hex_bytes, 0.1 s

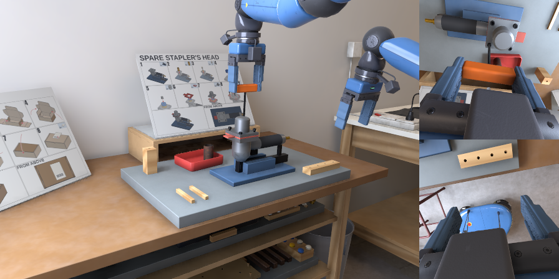R 406 216 1001, -11 98 17, 84 0 55, 94. L 105 132 1047, 0 100 0, -86 0 -51, 75. Base. Camera 419, 1 27 96, 100 -2 0

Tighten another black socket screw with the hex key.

8008008008008008000087FE7FD7FB7FF8007D14C9800800800
